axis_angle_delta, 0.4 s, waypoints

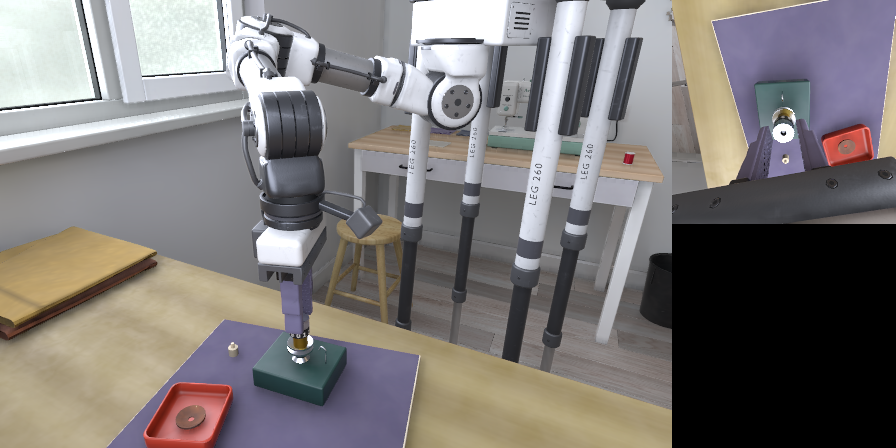R 719 150 104, -1 1 -100, 80 60 0, 30. Camera 973 508 399, -61 -70 -38, -75 66 0

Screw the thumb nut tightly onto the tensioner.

position: 0.0 0.0 0.0; rotation: 0.01 -0.01 1.00 51.1
